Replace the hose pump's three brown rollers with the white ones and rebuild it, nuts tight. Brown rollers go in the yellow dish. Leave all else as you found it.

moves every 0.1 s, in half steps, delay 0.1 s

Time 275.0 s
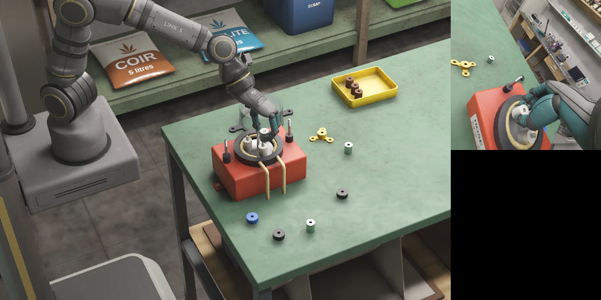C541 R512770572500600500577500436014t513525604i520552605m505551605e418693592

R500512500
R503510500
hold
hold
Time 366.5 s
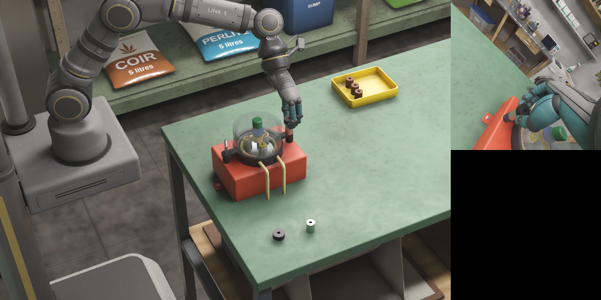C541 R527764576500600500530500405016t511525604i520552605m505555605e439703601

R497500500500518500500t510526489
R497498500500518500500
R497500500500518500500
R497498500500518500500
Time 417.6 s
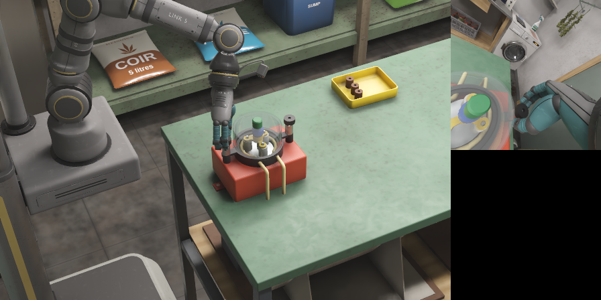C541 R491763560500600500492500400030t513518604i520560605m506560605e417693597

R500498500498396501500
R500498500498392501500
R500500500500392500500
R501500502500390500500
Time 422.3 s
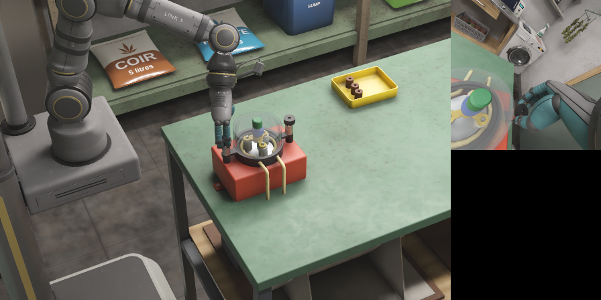C541 R491763560500600500481500402016t510524604i521553605m505553605e419693597

R500500500500518500500t511527489
R500500500500518500500
R500500500500496500500
hold
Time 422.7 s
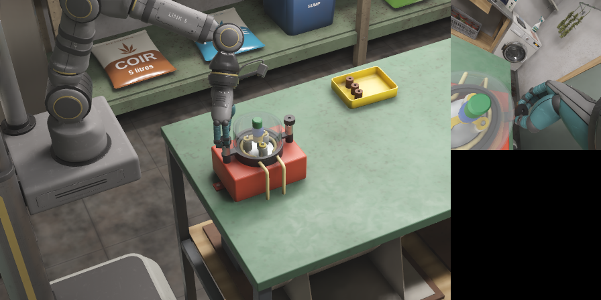C541 R491763560500600500474500404016t511524604i521552605m505553605e420694597

hold
hold
hold
Rt507517495i498491497m500492497
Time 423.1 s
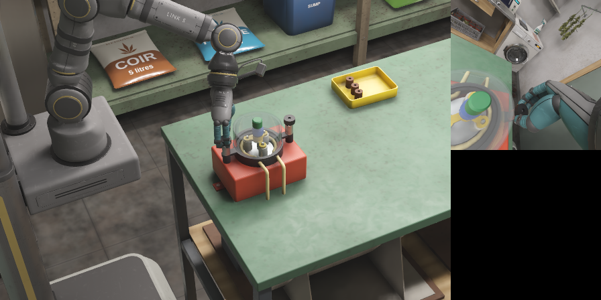C541 R491763560500600500479500402016t512524604i521553605m505553605e419694597

Rt501503500i500498500m500499500
Rt500499500i500501500m500501500
Rt500499500i500502500m500501500
Rt500499500i499502500m500502500
Rt500498500i500502500m500502500
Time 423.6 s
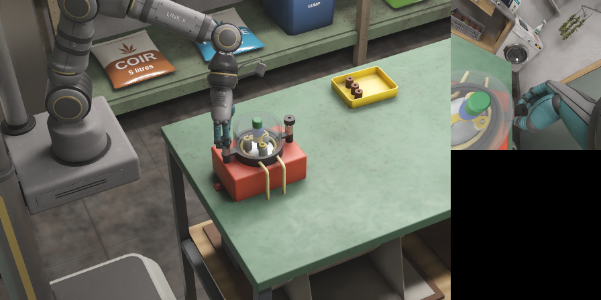C541 R490763560500600500478500402022t511521604i521556606m506556605e419694597

Rt501497499i500503499m500503499
hold
Rt501499500i500502500m500501500
hold
R502492499t500501501m500500501
R500472500i499500500
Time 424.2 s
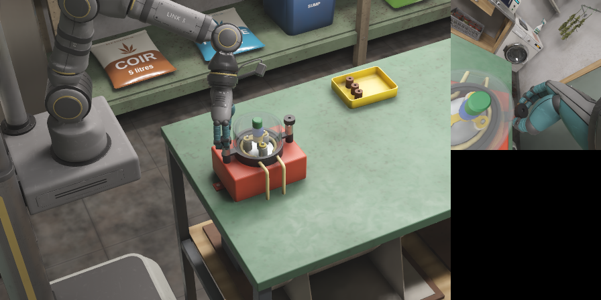C541 R490763560500600500478500402027t512519604i521559605m506558605e419694597

R500460500
R501468502
Re495500491
R503494500
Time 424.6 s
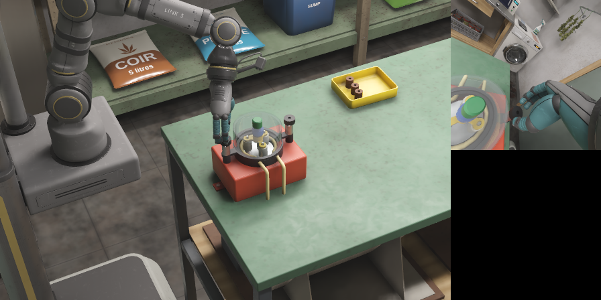C541 R490758560500600500478500402026t512520605i520558605m506558606e418693597

R502496499t500498500i500502500m500503500
R502486499500496500500t500492500i500508500m500509500
R500476500500490500500t500487500i500513500m500514500
R499472498500478500500t500484500i500516500m500516500
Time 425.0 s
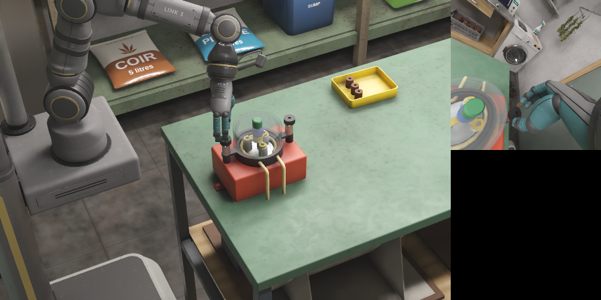C541 R491756560500600500480500402040t512513605i520566605m506566606e417693596

R496476498500466500500t500482500i500517500m500517500
R495480496500458500500t500482498i500517499m500518499
R492480496500452500500t501487498i500512499
R488478494500450500500i500507499
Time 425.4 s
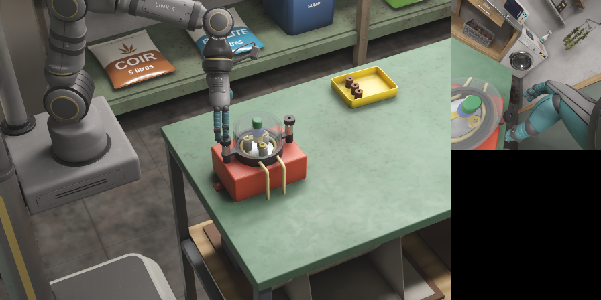C541 R490753559500600500497500400078t512494604i520585605m506585606e410692596

R485476494500448500500
R483474491500448500500t500499500e439496509
R483474491500450500500e440498511
R479474489500450500500
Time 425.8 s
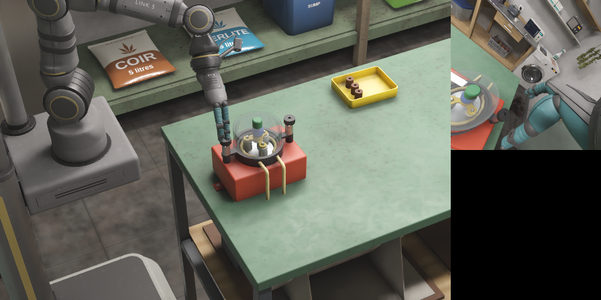C541 R487749558500600500529500404081t513489603i520588605m506589605e400691597

R477472490500450500500
R476472488500448500500
R475472487500448500500
R475472487500448500500
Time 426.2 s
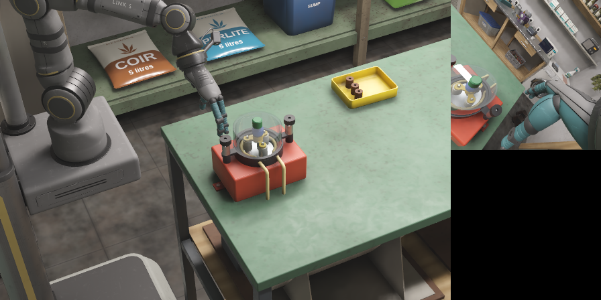C541 R483744556500600500555500416081t513490603i520588605m506589605e391692598

R472472486500448500500
R472470486500448500500
R472470486500450500500
R472472486498450501500
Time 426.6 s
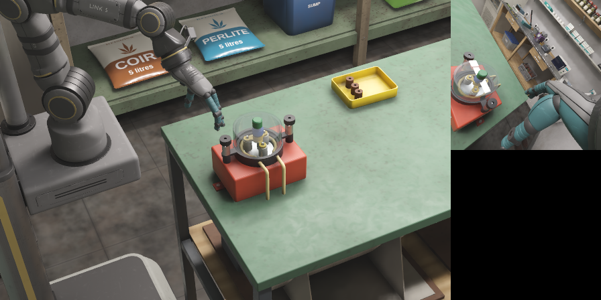C541 R479740554500600500574500433081t513490603i520588605m506589605e383693597

R472474486500448500500
R472474486500448500500
R472474486500448500500
R475476487500448500500
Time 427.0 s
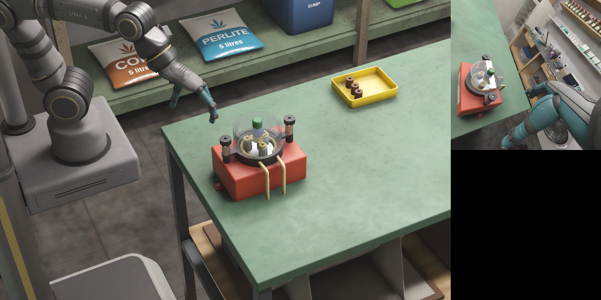C541 R474736552500600500590500456081t513490603i520588605m506589605e378695593

R476478488500448500500
R479478489500448500500
R479480489500448500500
R481482489498448501500
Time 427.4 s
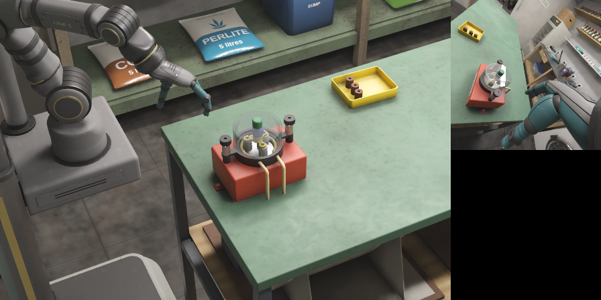C541 R470732550500600500599500484081t513490603i520588605m506589605e375697587

R483484491498450501500e504504469
R487486493500450500500e509502473
R488488494500450500500
R492492496500450500500
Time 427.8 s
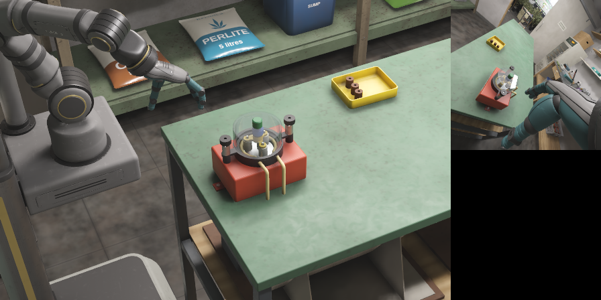C541 R466730549500600500599500515081t513490603i520588605m506589605e376698581

R495494496500452500500
R498496497500462500500
R500498500500470500500
hold
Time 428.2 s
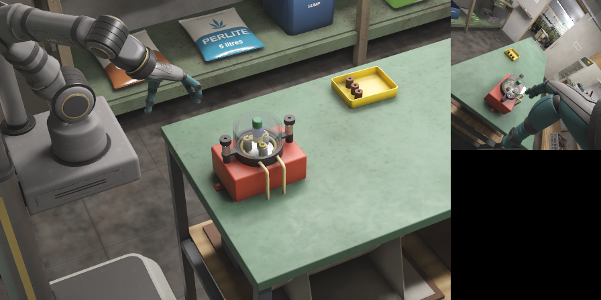C541 R465729548500600500593500536081t513490603i520588605m506589605e378698576

R501500502
hold
hold
hold
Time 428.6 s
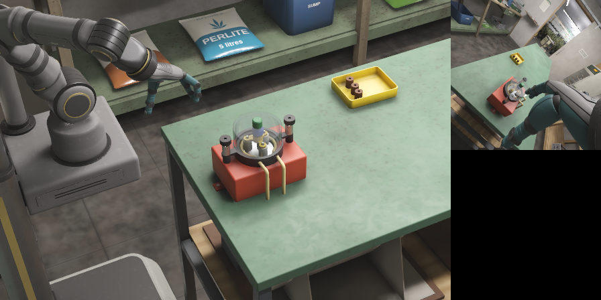C541 R465729548500600500591500541081t513490603i520588605m506589605e378699576

hold
hold
R504498502
hold
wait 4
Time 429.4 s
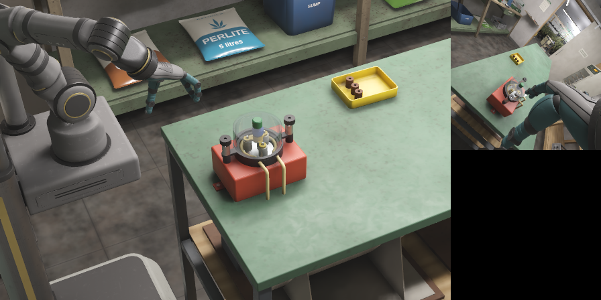C541 R466729548500600500591500541081t513490603i520588605m506589605e379698576

hold
hold
hold
hold
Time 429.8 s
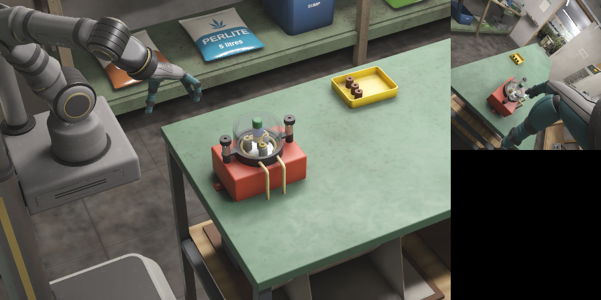C541 R466729548500600500591500541081t513490603i520588605m506589605e379698576

done
